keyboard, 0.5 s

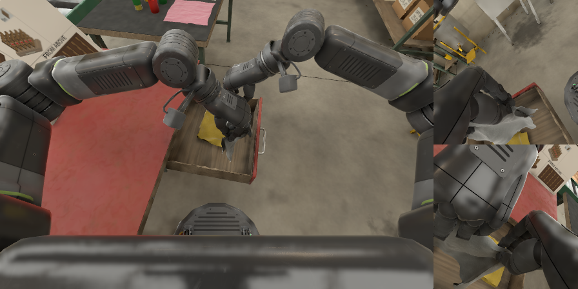R 54 375 325, 0 100 0, -98 0 18, 0, tips 15 34 124, 21 49 125, 3 48 126, -12 47 122, -27 49 109. L 35 376 220, 0 100 0, -98 0 17, 0, tips 11 -43 124, 22 -48 125, 5 -53 125, -13 -47 122, -27 -48 109. Base. Head 0 57. Camera 1309, 0 89 46, 100 0 0

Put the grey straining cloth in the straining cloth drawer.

R> d4 f49 s1 L> d4 f50
